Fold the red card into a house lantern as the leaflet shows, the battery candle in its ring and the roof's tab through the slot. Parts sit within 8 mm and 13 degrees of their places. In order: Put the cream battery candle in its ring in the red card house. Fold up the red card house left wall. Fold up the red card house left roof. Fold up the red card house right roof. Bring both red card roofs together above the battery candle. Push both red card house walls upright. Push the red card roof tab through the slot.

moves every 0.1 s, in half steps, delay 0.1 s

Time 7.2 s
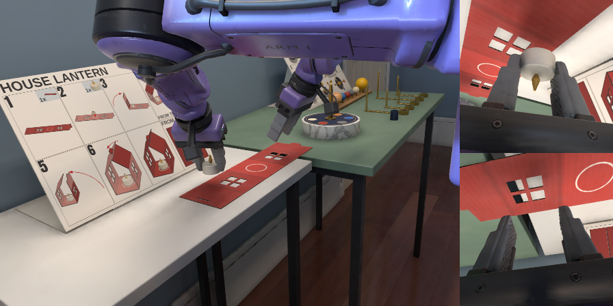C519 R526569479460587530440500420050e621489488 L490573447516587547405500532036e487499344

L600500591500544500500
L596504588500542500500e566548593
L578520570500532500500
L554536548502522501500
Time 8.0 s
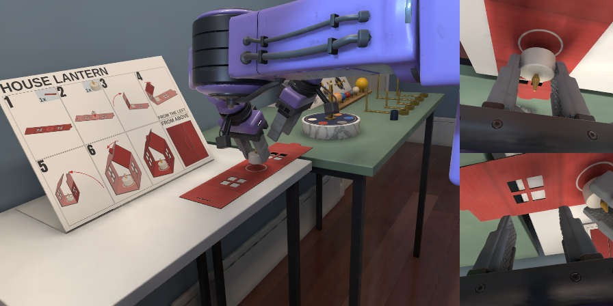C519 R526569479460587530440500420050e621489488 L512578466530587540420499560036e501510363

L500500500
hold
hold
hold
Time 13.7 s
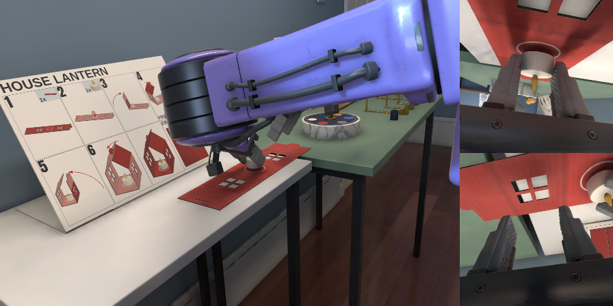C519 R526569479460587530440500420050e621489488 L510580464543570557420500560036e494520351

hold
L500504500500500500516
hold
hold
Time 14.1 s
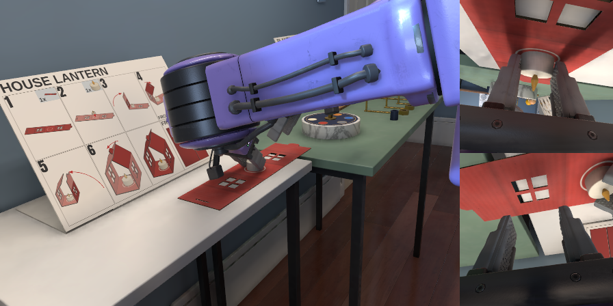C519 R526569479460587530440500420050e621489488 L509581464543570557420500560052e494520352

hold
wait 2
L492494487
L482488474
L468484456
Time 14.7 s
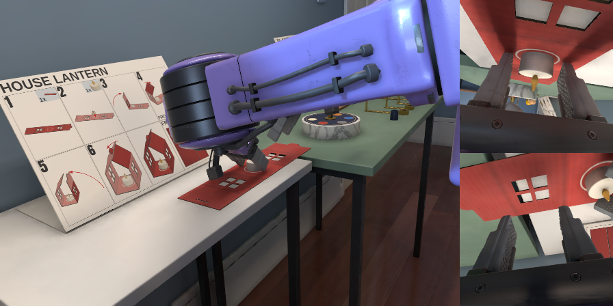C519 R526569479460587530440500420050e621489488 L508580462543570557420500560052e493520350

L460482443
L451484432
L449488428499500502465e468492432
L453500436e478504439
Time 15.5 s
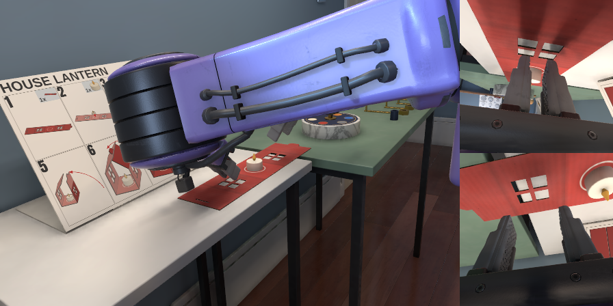C519 R526569479460587530440500420050e621489488 L496580445542571557420500560017e485519334

L498520499
hold
hold
hold
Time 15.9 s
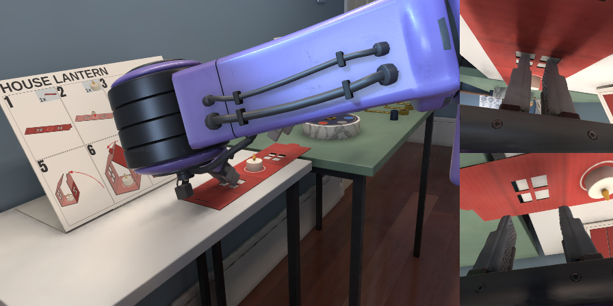C519 R526569479460587530440500420050e621489488 L496582445542570557420500560017e486520335

L501504498500500500483
hold
hold
hold
hold
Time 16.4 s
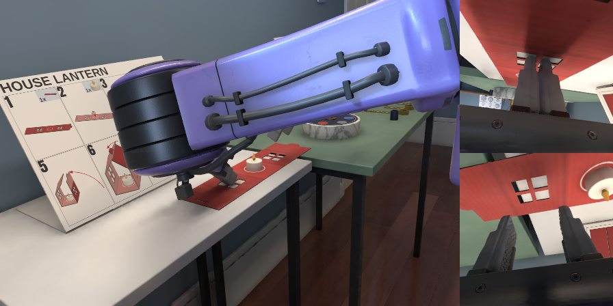C519 R526569479460587530440500420050e621489488 L496582445542570557420500560004e486520334

hold
R485506477502500504500 L500502500
R473512453505500506500 L498500499
R458518429507500510500 L493498492
R452518420509500512500 L486498482
R450520416509498512500e408506487 L477498468
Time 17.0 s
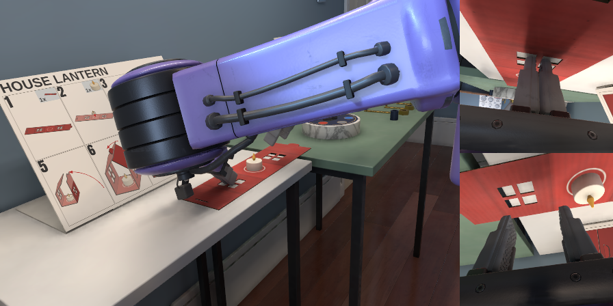C519 R521571472457584533439500421050e610488488 L495582445542571557420500560004e485520334

R453520416511498513500 L471498459
R453520416508498513500 L466500452
R453520416509500514500 L464500451
R450520416508500513500 L464500451
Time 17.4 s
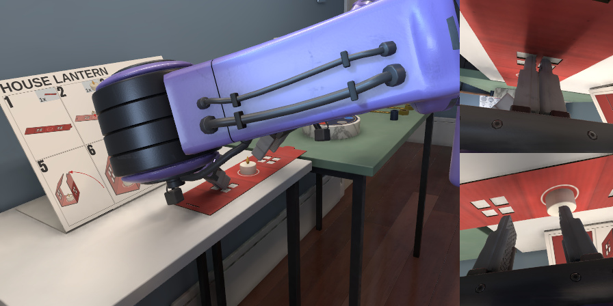C519 R513574458452579537440500420050e594490484 L490582438542571557420500560004e484519327

R452520417508500513500 L464500451
R455518422509498512500 L465500450e495502459
R459514430507498510500e428528457 L464500451e497504460
R470512443506498509500 L469500455e498504466
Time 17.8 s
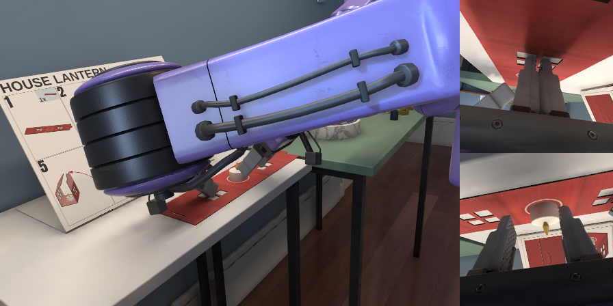C519 R505578445446574541440500420050e578493477 L484582430542570557420500560004e483519320

R475512457 L473500463e499500472
R483514475502500504500 L483500475e499500482
R490520490 L491500488
R494520501
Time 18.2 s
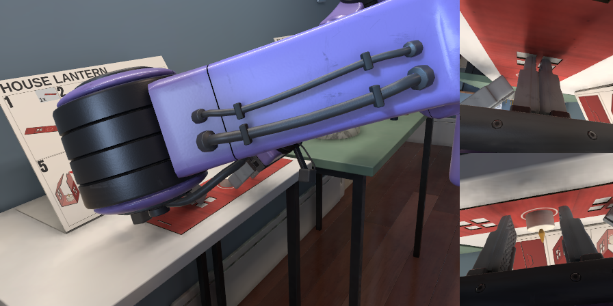C519 R501580438444571542440500420050e573497473 L480582424542570557420500560004e482519317

R496518502
R499512502
R499510502
hold
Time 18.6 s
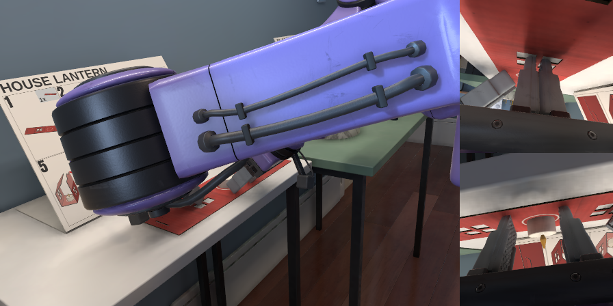C519 R500582438443570543440500420050e572498472 L479582424542571557420500560004e482519317

hold
L503494502487500508500
L502490504475500517500
L504484505465502524500
L504484508464502526500
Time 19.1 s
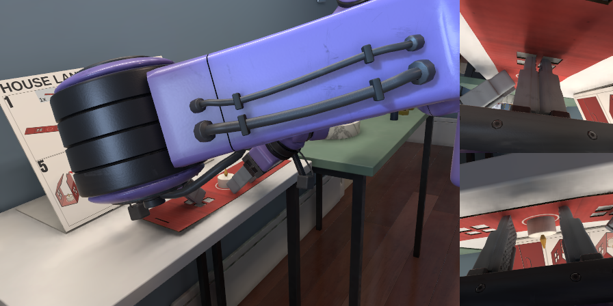C519 R500582438443570543440500420050e572498472 L480581424538577551420500560004e481513320

L506482509464502526500
L506484509463500527500e506442559
L507484510463500527500e510450564
L507484510463500527500e516454569
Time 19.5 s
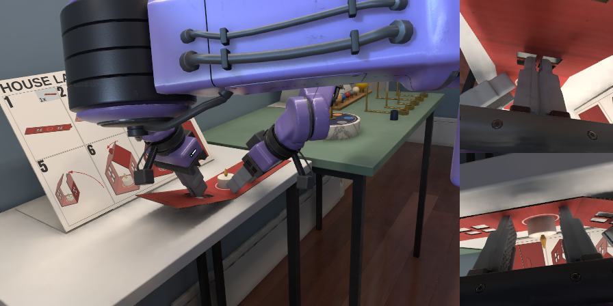C519 R500582438443570543440500420050e572497472 L480578425524591532420500560004e482503329

L508486513464500526500e523454574
L508486513464500526500e529454579
L508488513464500526500e535460580
L509488514464500528500e540472581
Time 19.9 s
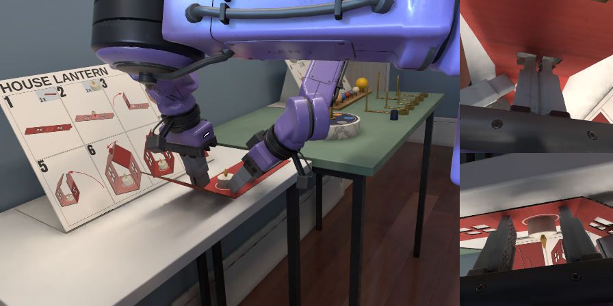C519 R500582438443570543440500420050e572498472 L482575426509599512420500560004e486496342

L508490516464500528500e547478584
L510490517463500527500e555488588
L510492517463500527500
L510492517463500527500
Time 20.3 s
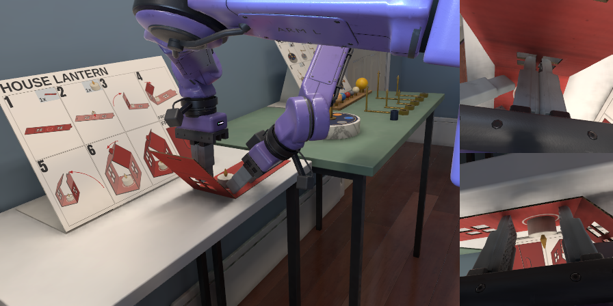C519 R500582438443570543440500420050e572498472 L483574429493599491420500560004e495493356

L510494517463500527500
L508496516468500523500
L504500508488500509500
L497502498513500492500
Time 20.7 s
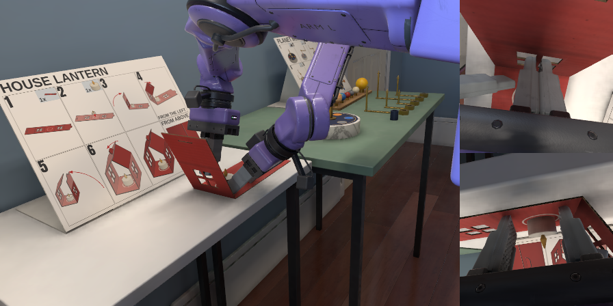C519 R500582438443570543440500420050e572498472 L485572431479593471420500560004e506495368

L491506488531500478500
L488508486539500471500e424486411
L488510486539500471500
L489510487539500471500
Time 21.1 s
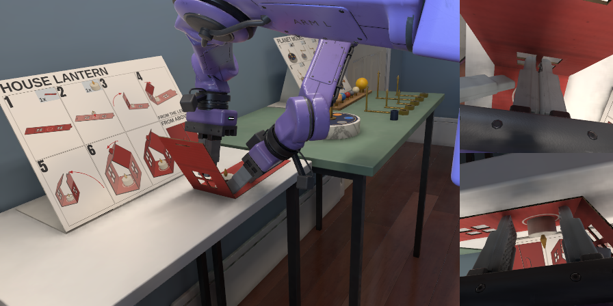C519 R500582438443570543440500420050e572498472 L484573429489598486420499560004e495492356

L489512487539500471500
L489514487539500471500
L491516488537500470500
L490516490536500472500
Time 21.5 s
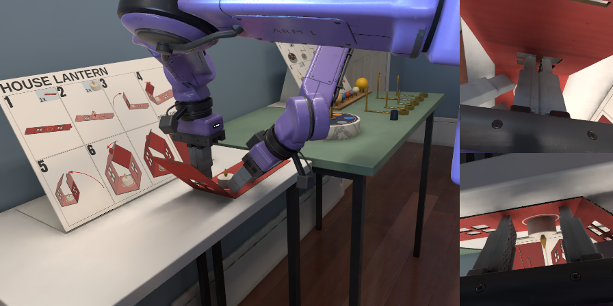C519 R500582438443570543440500420050e572498472 L482574427504600506420499560004e488494344

L493512492525500479500e478536442
hold
hold
L499502502
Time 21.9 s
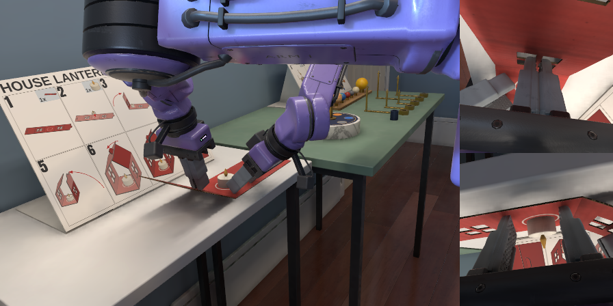C519 R500582438443570543440500420050e572498472 L481576426517596523420499560004e483500334

hold
hold
L499502502500500500512
hold
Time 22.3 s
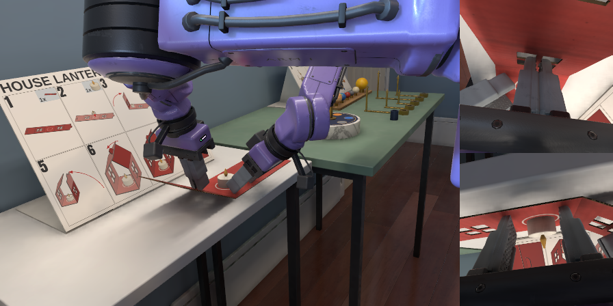C519 R500582438443570543440500420050e572498472 L481576426517596523420500560004e483500334

hold
hold
L499494502500498497500
L500478503500494493500
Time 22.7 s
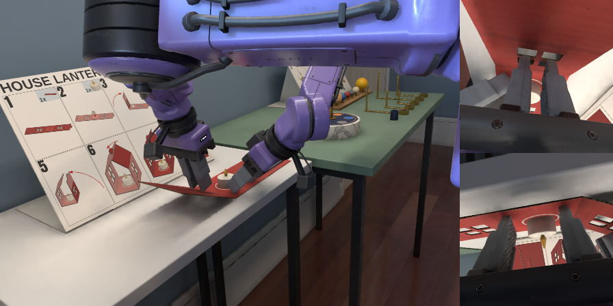C519 R500582438443570543440500420050e572498472 L481576426517596523420500560016e483500334

L497466498499486484500
L491462488498476476500
L484466481498470469500
L481468476498466466500
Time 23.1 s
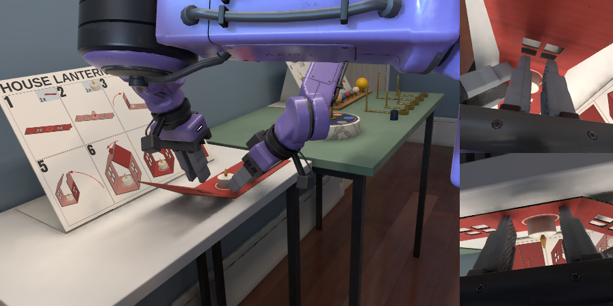C519 R500582438443570543440500420050e572498472 L480571424525594524414509551016e483498332

L477472473498466466500
L479472472498466466500
L476474472498466466500
L477474471497464463500e493512465
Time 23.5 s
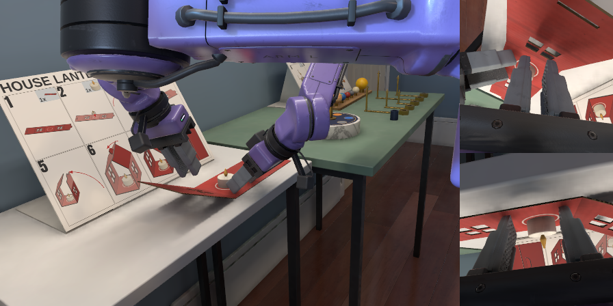C519 R500582438443570543440500420050e572498472 L477565420537588529409527533016e481498326

L476476472497464463500e494516468
L476478472497464463500
L477478471498466466500
L477478471498466466500
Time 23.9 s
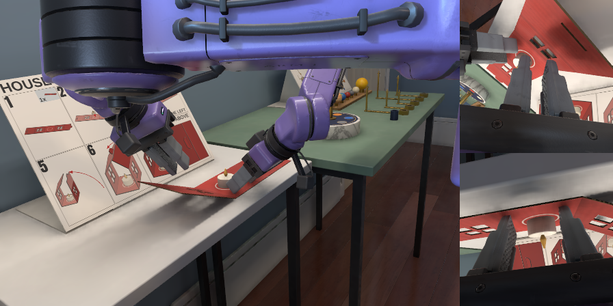C519 R500582438443570543440500420050e572498472 L473561415547580537412546513016e480500320

L473478470498466466528
L473482470496466465500
L473482470497466463500
L474484471499466464500
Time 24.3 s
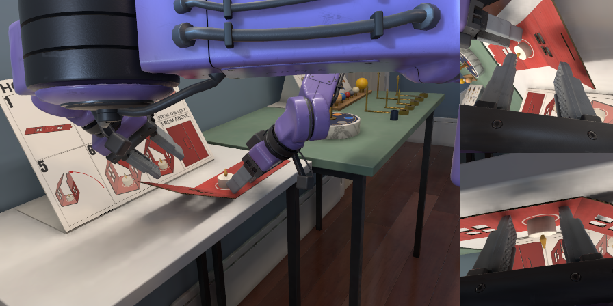C519 R500582438443570543440500420050e572498472 L469558410554571545422562496044e480501314

L474488471499466464500
L476494472498466466500
L476500475498466466500
L478508479498464466500
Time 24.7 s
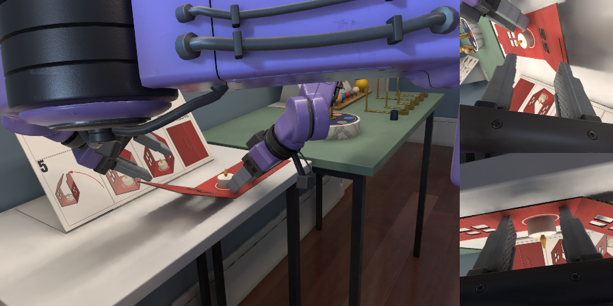C519 R500582438443570543440500420050e572498472 L465556405557560556438576481044e480503308

L480518483496464465500
L482530484496464465500
L489540494498466466500
L502552511499468467500
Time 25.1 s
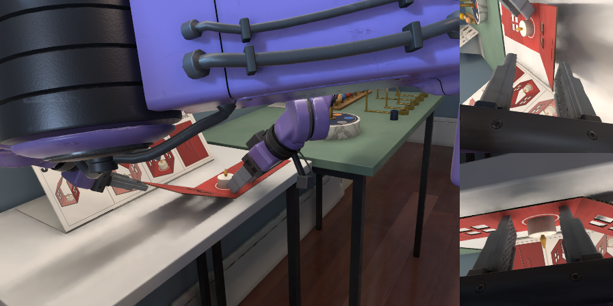C519 R500582438443570543440500420050e572498472 L462560402555550566460586468044e481507303

L516554529499476474500e504540505
L526548542499486484500
L526534539
L515518526
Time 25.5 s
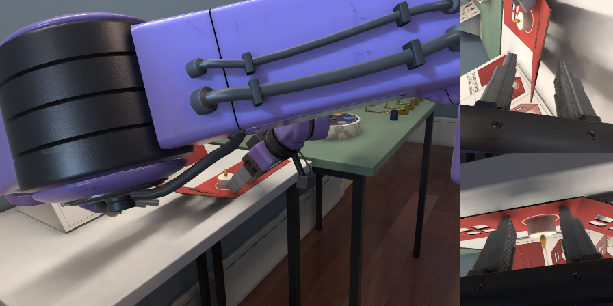C519 R500582438443570543440500420050e572497472 L465568408554545572473590464044e481512305

L506508512
hold
L499502502500498500460
L499502502500500500460
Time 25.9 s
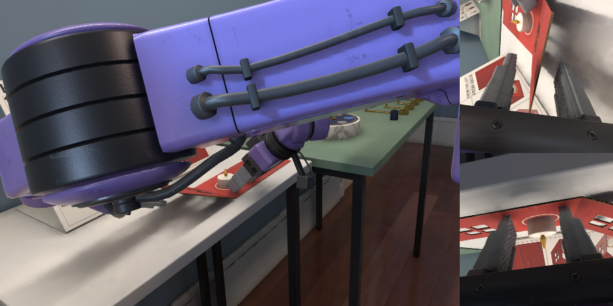C519 R500582438443570543440500420050e572497472 L466568409553545572473590464044e481512306

L497500500500500500460
L499500502500500500489
hold
hold
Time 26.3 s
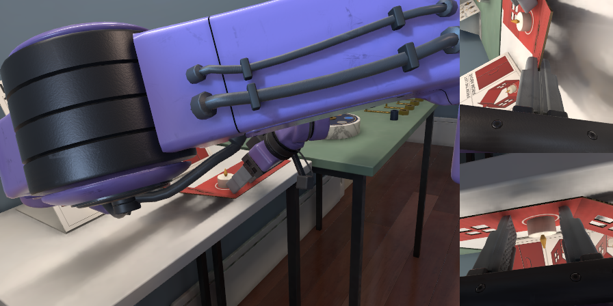C519 R500582438443570543440500420050e572497472 L466568409553545572474590464001e481512306

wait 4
L497504500
L496504502
hold
hold
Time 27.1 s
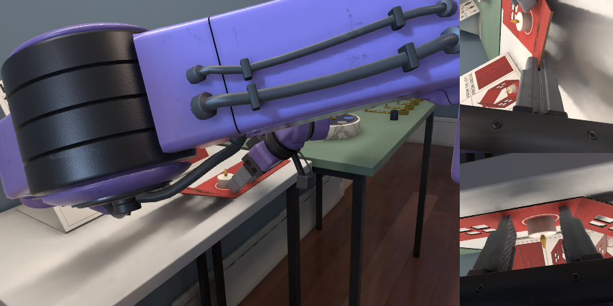C519 R500582438443570543440500420050e572497472 L466569409553544572474590464001e481513306

hold
L504486511488500509500
L510470517475500517500
L515456526465500524500
L520454530463500527500
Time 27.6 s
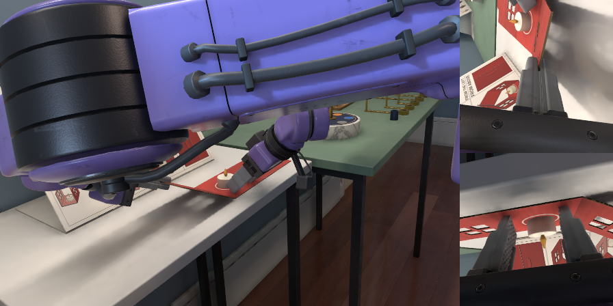C519 R500582438443570543440500420050e572497472 L467565411550555567467583455001e480506307

L521458533461500529500
L524460535461500529500
L524464538460500528500e510416557
L526466539460500528500
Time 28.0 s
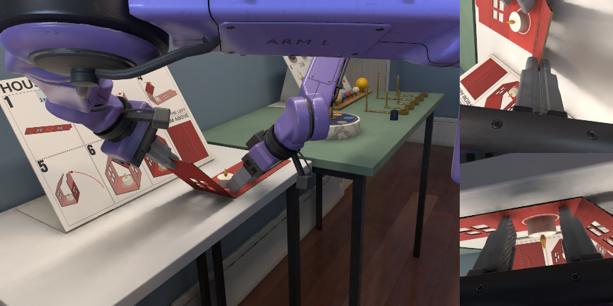C519 R500582438443570543440500420050e572498472 L471558416539576553455565439001e481491314

L526470542460500528500
L528472543460500528500
L530476544460500528500
L531480545460500528500
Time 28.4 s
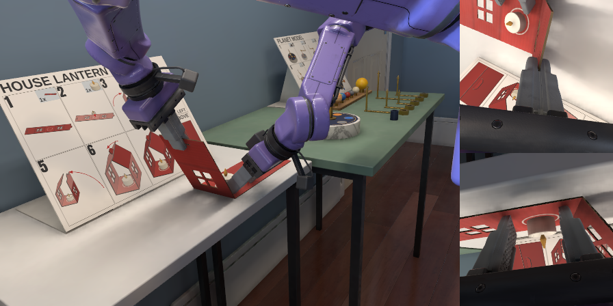C519 R500582438443570543440500420050e572498472 L476552423525591534447542427001e485478327

L531484545460500528500
L532488548460500528500
L532492548460500528500
L530496547464500526500
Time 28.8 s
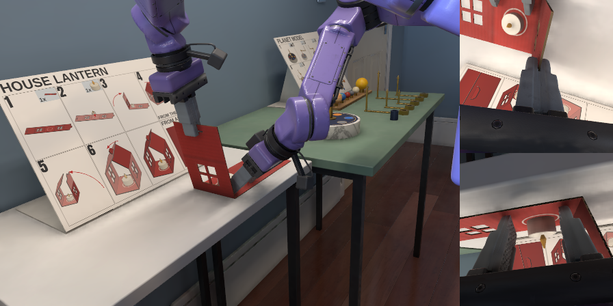C519 R500582438443570543440500420050e572498472 L481550430509599513442516420001e495471345

L522498534474500518500e545506573
L511502518484500511500e526508542
L500504503483500513500e521508533
L492508491474500518500
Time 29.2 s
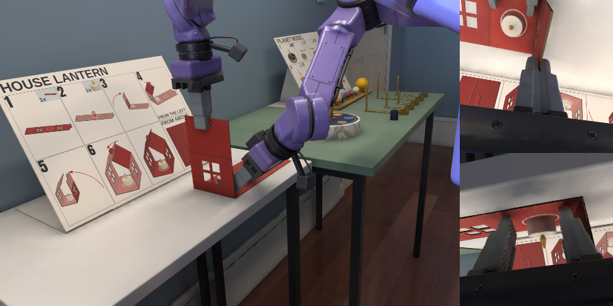C519 R500582438443570543440500420050e572498472 L484549434500600500441500419001e502471355

L484516481465500524500
L477526471461500526500
L473540465461500526500
L472552464461500526500
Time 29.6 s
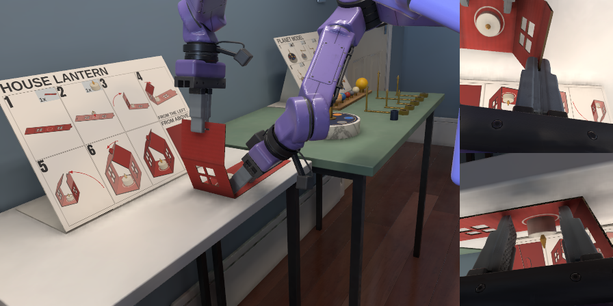C519 R500582438443570543440500420050e572498472 L481552430485597480443475422001e508474363

L477562471463500527500e524558548
L482564477468500523500e515566541
L484544481488500509500e488534506
L486520485513500489500
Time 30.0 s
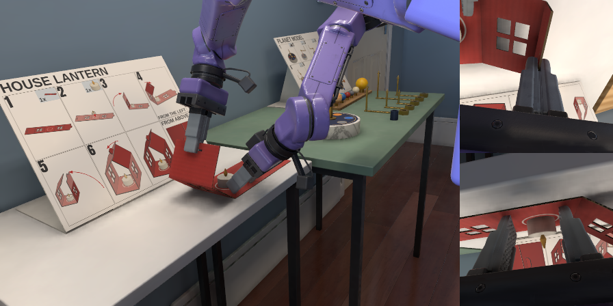C519 R500582438443570543440500420050e572498472 L478561425472588462448453429001e511483369

L486498485532500477500
L488488486539500471500
L488486486539500471500
L489488487539500471500
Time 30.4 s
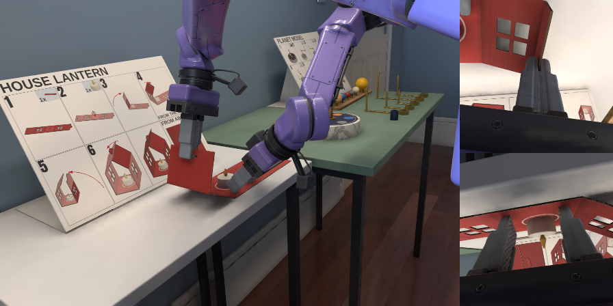C519 R500582438443570543440500420050e572498472 L476560423485597481442476422001e502476358

L488490486539498471500
L489492484539498471500
L489494484539498471500
L489496487535498473500
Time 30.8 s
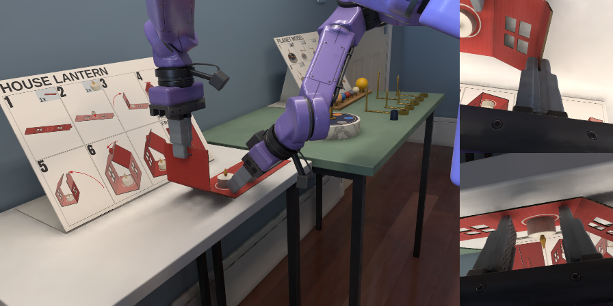C519 R500582438443570543440500420050e572498472 L474558420502600503440504420001e492474343

L492498491524498481500
hold
hold
hold
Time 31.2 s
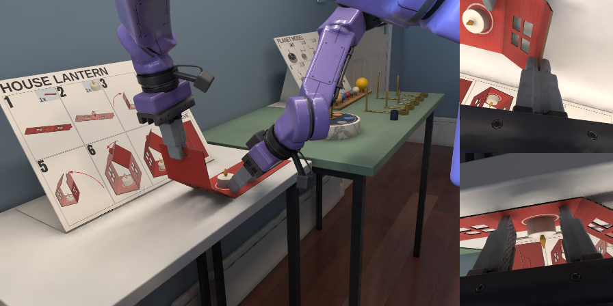C519 R500582438443570543440500420050e572498472 L473558419510598514441517421001e489475335

hold
hold
L500502500500500500540
L500502500501500498540
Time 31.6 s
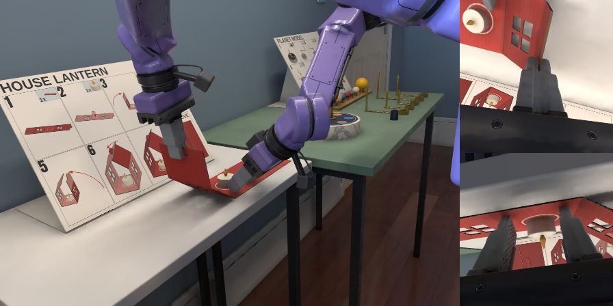C519 R500582438443570543440500420050e572498472 L473558419510599514441517421022e489475335

L500502500500500500528
hold
hold
hold
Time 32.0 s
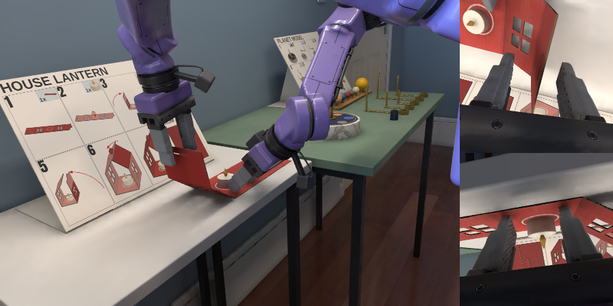C519 R500582438443570543440500420050e572498472 L473558419510599514441517421050e489475335

Le495508496
Le487524488
Le477546481
Le475556477
Le477560478
